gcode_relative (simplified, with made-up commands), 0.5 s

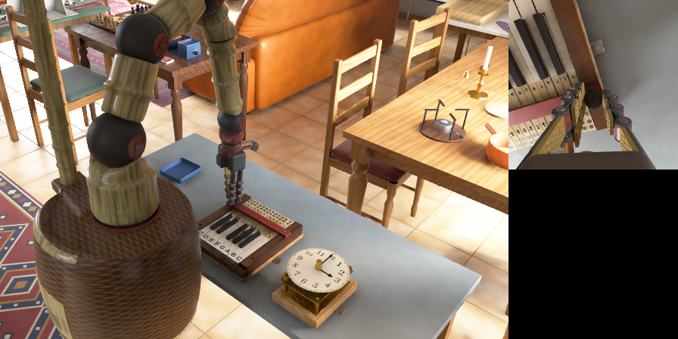R 463 145 86, 0 0 -100, 12 99 -1, 25. Base. Camera -385 -969 1095, 54 64 -54, 77 -64 2

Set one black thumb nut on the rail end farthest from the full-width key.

G91 G1 X0.8 Y0.7 Z-1.7 A0.0 B0.0 C0.0 S0.2
